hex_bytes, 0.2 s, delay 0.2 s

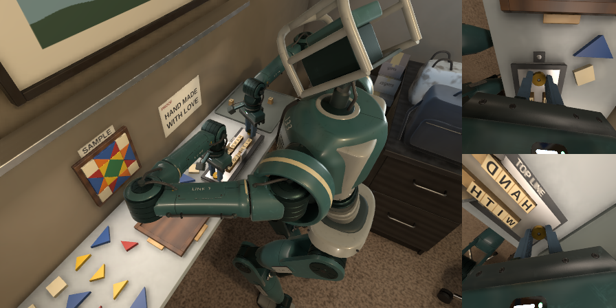R 75 764 839, 0 100 0, -52 0 85, 27. L -58 763 610, -1 100 0, -74 -1 67, 25. Base. Camera 802, -1 73 68, 100 1 0

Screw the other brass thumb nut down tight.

8018028037FD800D75DFA80080680380C804D2CDEE800800800
